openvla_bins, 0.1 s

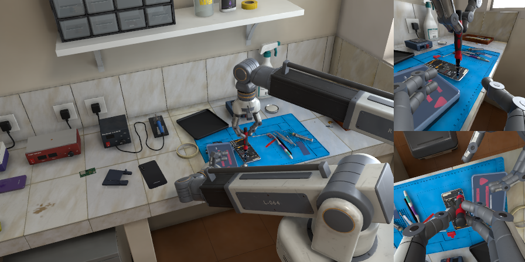R 174 6 1258, 8 81 59, -99 11 -2, 6, tips 0 -13 145, 12 11 146, -12 9 146. L 130 108 1253, 66 -29 69, 75 35 -56, 69, tips 0 44 145, 12 -42 147, -12 -43 147. Camera 896, -7 -81 -59

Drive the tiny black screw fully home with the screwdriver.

128 128 128 132 163 155 0 128 128 128 128 128 128 128 128 128 128 128 128 128 128 128 141 128 128 128 128 128 128 128 128 128
